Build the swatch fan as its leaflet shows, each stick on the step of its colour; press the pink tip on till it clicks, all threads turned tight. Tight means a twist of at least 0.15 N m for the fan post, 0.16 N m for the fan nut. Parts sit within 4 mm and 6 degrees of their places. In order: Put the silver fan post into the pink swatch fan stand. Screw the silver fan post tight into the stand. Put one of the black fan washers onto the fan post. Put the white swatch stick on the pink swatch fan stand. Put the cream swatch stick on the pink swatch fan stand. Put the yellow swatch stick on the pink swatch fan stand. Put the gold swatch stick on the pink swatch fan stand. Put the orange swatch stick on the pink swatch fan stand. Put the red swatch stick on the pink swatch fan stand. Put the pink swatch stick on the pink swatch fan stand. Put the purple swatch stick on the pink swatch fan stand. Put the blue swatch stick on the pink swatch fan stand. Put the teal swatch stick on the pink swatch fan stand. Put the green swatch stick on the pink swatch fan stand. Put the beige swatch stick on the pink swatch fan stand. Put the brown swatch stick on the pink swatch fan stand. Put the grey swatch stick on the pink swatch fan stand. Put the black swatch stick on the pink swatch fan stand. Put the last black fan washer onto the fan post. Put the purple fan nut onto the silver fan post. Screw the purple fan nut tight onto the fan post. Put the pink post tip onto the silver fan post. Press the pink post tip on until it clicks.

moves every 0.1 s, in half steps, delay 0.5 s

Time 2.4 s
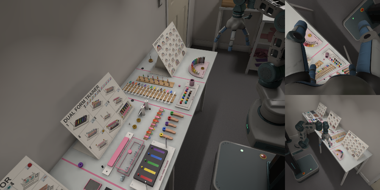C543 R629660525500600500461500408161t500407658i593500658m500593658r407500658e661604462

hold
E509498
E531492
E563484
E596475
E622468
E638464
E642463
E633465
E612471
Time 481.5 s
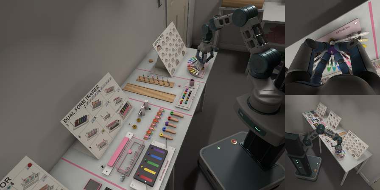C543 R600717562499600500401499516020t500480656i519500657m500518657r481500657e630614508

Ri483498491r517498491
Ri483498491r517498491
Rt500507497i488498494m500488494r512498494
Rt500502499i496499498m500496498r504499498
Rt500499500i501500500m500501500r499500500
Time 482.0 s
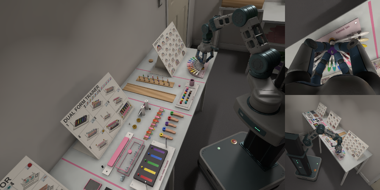C543 R600717562499600500401499516020t500480656i519500657m500518657r481500657e630614508

Rt500497500i503500500m500503500r497500500
Rt500496500i504500500m500504500r496500500
hold
Rt500499500i503500500m500504500r497500500
Rt500499500m500504500r498500500
Rt500499501i502500500r498500500
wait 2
R500488500t500501500i499500500m500498499r501500500
R500476500501502497500t500504498i493500498m500492497r506500498
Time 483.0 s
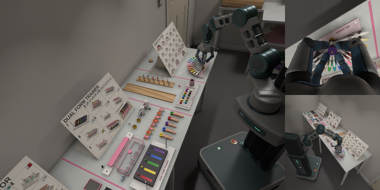C543 R600717562499600500401499517029t500475657i524500657m500523658r476500657e630614508

R499462498t500502500i498500500m500498500r502500500
R495454496500500500500t500504499i495500498m500494498r505500498
R482462485500496500500t500498501i502500501m500502501r498500501
R466478471500490500500t500499500i501500501r499500501
R444492453499486498500
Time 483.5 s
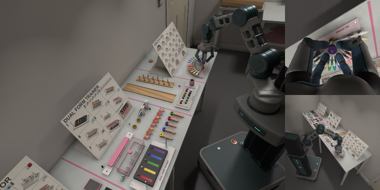C543 R600715562499600500402499517032t500475658i526500657m500526657r475500657e630614508

R430500440500484500500r499500501
R423502435500482500500
R419502433500480500500
R419504433500480500500e464500477
R421504432500480500500
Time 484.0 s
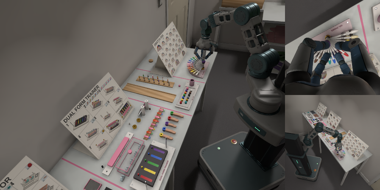C543 R595707558500600500401500513028t500476657i523500657m500523657r477500657e630610503

R424508433498480501500
R421516432498482501500
R424526437500482500500
R431534442500482500500
R440538451500486500500
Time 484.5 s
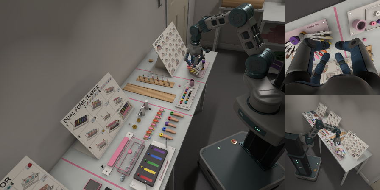C543 R572707538500600501400500494029t500476657i524500658m500523657r476500657e618607494

R453540460500488500500
R468540472500492500500
R479536482498494501500
R488526491
R496516497
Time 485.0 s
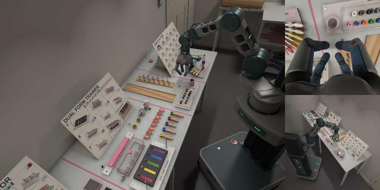C543 R555714523500600500402500479029t500476657i524500658m500523657r476500657e607609490

R500508500
R500502500
hold
hold
R502506499
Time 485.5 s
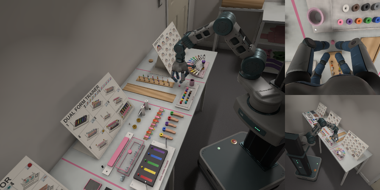C543 R548723517500600500404500473029t500476657i524500658m500523657r476500657e598614489

R502516499
R503530498
R503538498503500501500e494522506
R502536499e491520505
R500530500e490518506
R499522498e491512505
R500512500
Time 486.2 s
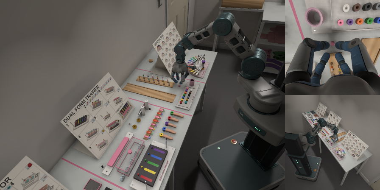C543 R548726517500600500404500473029t500476657i524500658m500523657r476500657e596615490

R500504500
hold
hold
hold
Rt500504501i495500500m500496501r505500500
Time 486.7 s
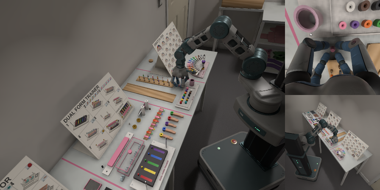C543 R548734517500600501404500473029t500476657i524500658m500523657r476500657e595619491

hold
Rt500504500i495500500m500496500r505500500
Rt500506500i495500500m500494500r505500500
Rt500506500i495500500m500494500r505500500
Rt500505500i495500500r505500500
Rt500506500i495500500m500494500r505500500
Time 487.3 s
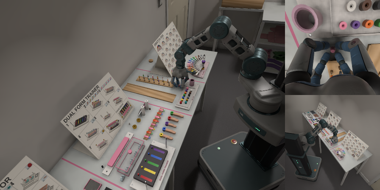C543 R548734517500600501404500473026t500478658i522500658m500522658r478500658e595619491

Rt500502499i498500499m500497499r502500499
Rt500504497i494500496m500493496r506500496
Rt500505496i492500495m500491494r508500495
R500498500
R500488500t500505498m500492496
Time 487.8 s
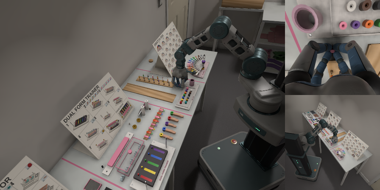C543 R548734517500600501404500473012t500485658i515500658m500516658r485500658e595619491

R500474500
R503450501497500499500
R507432505
R523426521500500500500
R544430537
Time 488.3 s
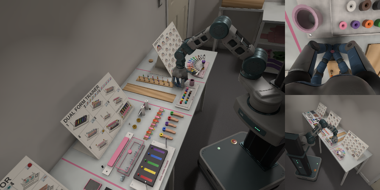C543 R548733517500600501404500473010t500486657i514500657m500514657r486500657e595619491

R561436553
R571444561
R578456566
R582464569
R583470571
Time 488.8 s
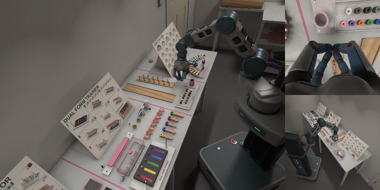C543 R552718520500600500404500473010t500486657i514500657m500514657r486500657e601612489

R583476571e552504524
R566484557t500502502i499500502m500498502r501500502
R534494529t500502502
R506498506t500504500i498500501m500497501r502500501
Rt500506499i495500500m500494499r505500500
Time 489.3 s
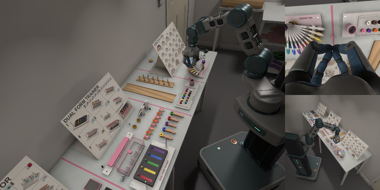C543 R572706537500600500404500473004t500488656i511500656m500511656r488500656e617606493

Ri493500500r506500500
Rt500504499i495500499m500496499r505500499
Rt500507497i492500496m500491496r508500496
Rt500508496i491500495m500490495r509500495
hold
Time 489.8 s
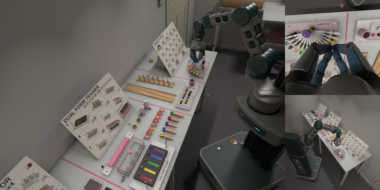C543 R583703546500600500404500473004t500489659i512500658m500512659r488500658e625607497

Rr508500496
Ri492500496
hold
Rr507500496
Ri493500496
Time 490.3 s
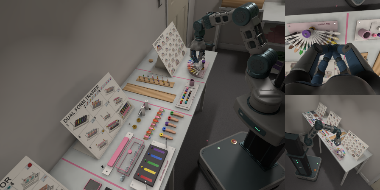C543 R583703547500600500404500473002t500490659i511500659m500511659r489500659e625607496

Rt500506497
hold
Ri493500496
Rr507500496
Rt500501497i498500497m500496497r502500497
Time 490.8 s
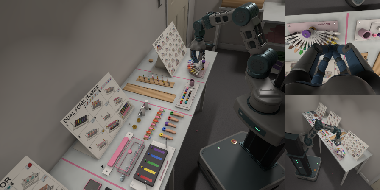C543 R583703547500600500404500473002t500490659i511500659m500511659r489500659e625607496

Rt500486500i513500500m500512500r487500500
Rt500476500i528500500m500527500r473500500
Rt500475499i530500500m500531499r470500500
Rt500479499i522500499m500523499r478500499
Ri510500499r489500499
Rm500504499
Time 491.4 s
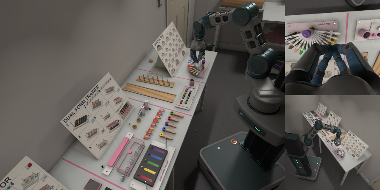C543 R583703547500600500404500473003t500489658i512500658m500511659r488500658e625607496

Rr499500500
hold
Rt500501500r501500500
Ri499500500
hold
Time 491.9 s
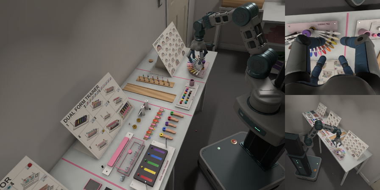C543 R583703547500600500404500473064t500459658i542500658m500541658r458500658e625607496

Rt500502500i498500500m500499500r502500500
R501498506t500513500i487500500m500488500r512500500
R502494515r512500500
R500486532t500513500i487500500m500488500r513500500
R499478551i493500500m500490500r506500500
R500472569t500505500i494500500m500495500r506500500
R500468582m500495500r505500500
R499468581t500504498i494500498m500496498r506500498
R500472573t500501500i499500500m500498500r502500500
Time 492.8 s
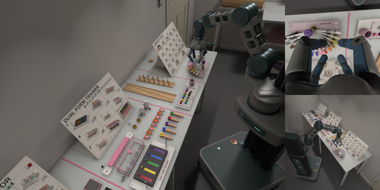C543 R583702549500600500404500474044t500470658i532500658m500532657r468500658e625607497

R499478560
R499482547
R498486533
R500492521
R500496512
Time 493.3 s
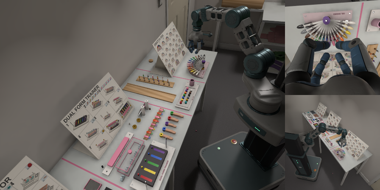C543 R583694568500600500404500473028t500477657i523500657m500524657r476500657e621614507

hold
hold
R501500497t500499500
R509504495t500487500i512500500m500512500r488500500
R519510489t500476500i524500500m500524500r476500500
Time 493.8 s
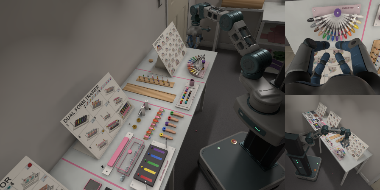C543 R582690578500600500404500473029t500476658i524500658m500524657r476500658e616622514

R537520477t500467500i534500500m500534500r466500500
R554530465t500475499i527500499e552466473
R570538457e561464470
R578544452r493500499e562464468
R580546451500498500500e559468470
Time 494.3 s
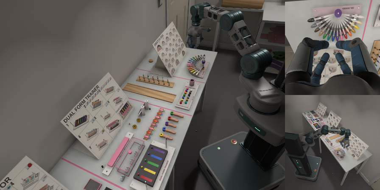C543 R583691578500600500404500473040t500470658i529500658m500529658r471500658e617622514

R580548451
R580552455
R574556461
R565554468
R555550476
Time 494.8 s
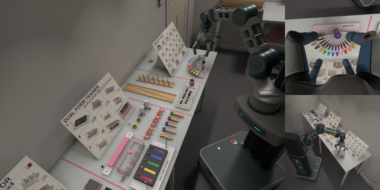C543 R602702566500600501404500473100t500440657i560500657m500559658r441500658e633611506

R543542483
R532534487500502500500
R520524491
R513514495
R506506499
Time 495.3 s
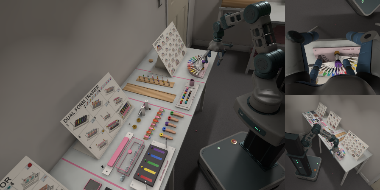C543 R620715557500600501404500473100t500440657i560500657m500559658r440500657e642608502

hold
hold
hold
R509500495
R522500490
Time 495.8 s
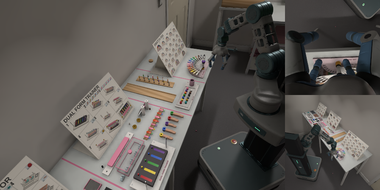C543 R626722555500600500404500473100t500440657i560500657m500559658r440500657e646609503

R542504481
R557510475e525488491
R566526475e522492499
R562544475e518504513
R551568481499500498500e511520533
R536586487
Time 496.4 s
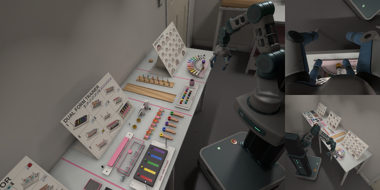C543 R630722554500600501404500473100t500440657i560500657m500559658r440500657e647609503

R522598495
R512600498
R506598499
R502594499
R502584499
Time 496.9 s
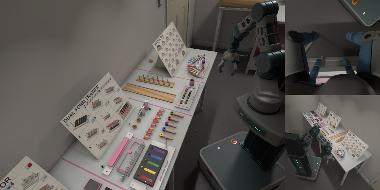C543 R645734548500600500404500473100t500440657i560500657m500559658r440500657e653609505

R502572499
R500558500
R500546500
R500530500
R500518500
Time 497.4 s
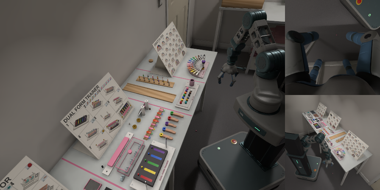C543 R648763547500600499404500473100t500440657i560500657m500559658r440500657e651630522

hold
hold
hold
hold
R500504500
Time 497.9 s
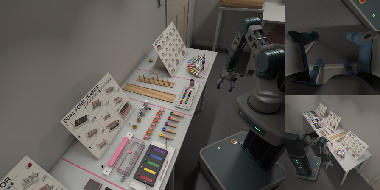C543 R648773547500600500404500473100t500440657i560500657m500559658r440500657e650639526

R502510499e504510495
R500516500e503518496
R500520500e501522497
R498528501e500528500
R499536498e499536503
R502540499e500540504
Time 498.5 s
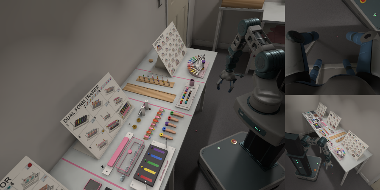C543 R648774547500600500404500473100t500440657i560500657m500559658r440500657e650640527

R500536500e499538503
R500534500e500534500
R500534500e500536500
R500534500e500536500
R500536500e500536500
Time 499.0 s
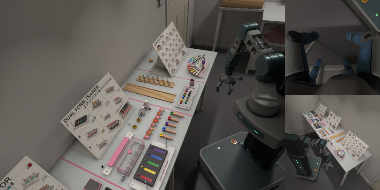C543 R648782547500600500404500473100t500440657i560500657m500559658r440500657e651647527

R500538500e500538500
R500536500e500536500
R500532500e500534500
R499532498e500534500
R499530498e500530500
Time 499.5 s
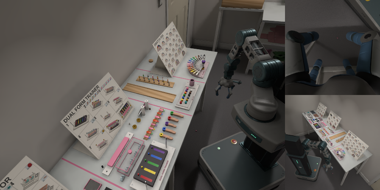C543 R648792547500600500404500473100t500440657i560500657m500559658r440500657e651656527

R500524500e500526500
R500524500e500526500
R500524500e500526500
R500526500e500528500
R500530500e500530500
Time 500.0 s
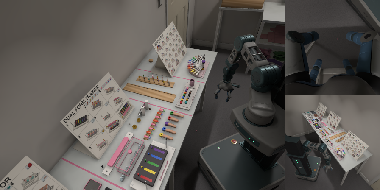C543 R648802547500600500404500473100t500440657i560500657m500559658r440500657e651668527

R502530499e500530500
R500536500e500538500
R500538500e500538500
R500538500e500538500
R500538500e500538500
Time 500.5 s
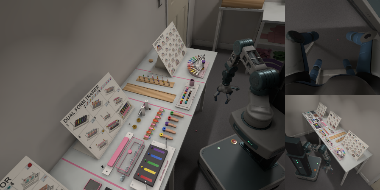C543 R648808547500600500404500473100t500440657i560500657m500559658r440500657e651673527

R500538500e500540500
R500540500e500540500
R500540500e500540500
R500540500e500540500
R500540500e500540500
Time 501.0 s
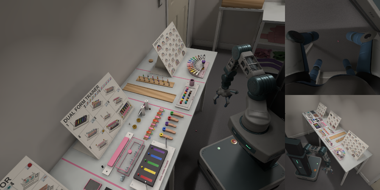C543 R648818547500600500404500473100t500440657i560500657m500559658r440500657e651683527

R500538500e500538500
R500534500e500534500
R500532500e500534500
R500534500e500534500
R500534500e500534500
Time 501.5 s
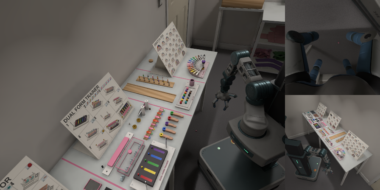C543 R648830547500600500404500473100t500440657i560500657m500559658r440500657e651696527

R500536500e500536500
R500536500e500536500
R500536500e500536500
R500536500e500536500
R500536500e500536500
